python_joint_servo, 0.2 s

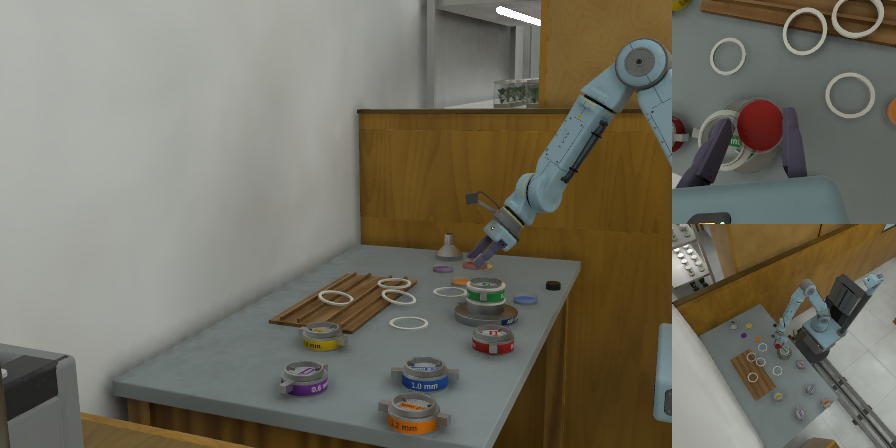R joints 36 26 28 128 111 21 22, 561 -35 115, 65 31 -69, 43 -90 1, 54. Torso joints 426. Base. Camera 182 1540 505, 40 -90 -19, -91 -40 -2
arm.servo_j([0.635, 0.454, 0.481, 2.227, 1.936, 0.362, 0.388])
arm.gripper.move(0.054)
torso.move(0.426)
base.move(0.000, 0.000, 0.000)

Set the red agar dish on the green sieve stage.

arm.servo_j([0.590, 0.404, 0.464, 2.312, 1.981, 0.416, 0.313])
arm.gripper.move(0.053)
